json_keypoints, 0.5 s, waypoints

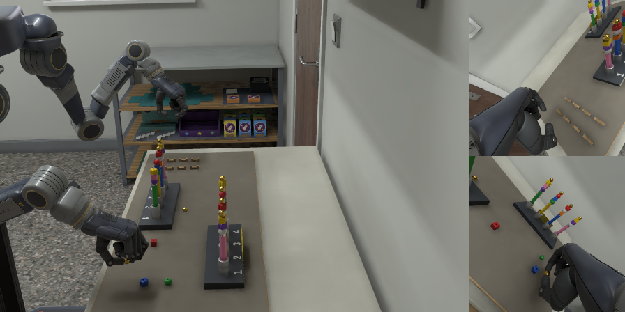R 393 -351 825, 16 -13 -98, 98 17 13, 2, tips 18 34 106, 19 57 108, 7 44 67, -10 42 59, -22 40 54. L 420 322 920, 0 0 -100, -93 37 0, 14, tips 17 -27 107, 17 -67 107, 7 -43 74, -10 -40 66, -22 -39 60. Base. Camera 631 -1271 1462, -1 92 -39, 100 0 -3
{"right": {"points": [374.3, -334.9, 942.4, 382.7, -352.8, 823.5, 404.1, -349.1, 826.5], "thumb": [17.9, 33.6, 106.3], "index": [18.7, 57.1, 108.3], "middle": [6.7, 43.9, 67.2], "ring": [-10.0, 41.7, 59.3], "little": [-21.6, 40.5, 53.8]}, "left": {"points": [420.3, 322.1, 1039.6, 404.1, 328.4, 919.7, 435.6, 315.9, 919.6], "thumb": [17.4, -26.5, 106.6], "index": [17.4, -67.5, 107.4], "middle": [6.5, -43.3, 73.9], "ring": [-9.7, -40.2, 65.6], "little": [-21.5, -38.8, 59.7]}, "base": [0.0, 0.0, 0.000]}

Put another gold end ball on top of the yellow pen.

{"right": {"points": [352.7, -275.8, 958.3, 385.3, -324.4, 853.1, 403.8, -317.2, 857.4], "thumb": [17.7, 34.5, 105.4], "index": [18.7, 53.5, 106.5], "middle": [6.7, 43.4, 68.1], "ring": [-10.1, 41.7, 59.8], "little": [-20.6, 40.4, 54.8]}, "left": {"points": [420.1, 322.1, 1039.7, 403.7, 328.5, 919.8, 435.7, 315.8, 919.6], "thumb": [17.4, -26.6, 106.6], "middle": [6.5, -43.3, 74.0], "ring": [-9.7, -40.2, 65.7], "little": [-21.4, -38.8, 59.7]}, "base": [-0.1, 0.1, 0.000]}
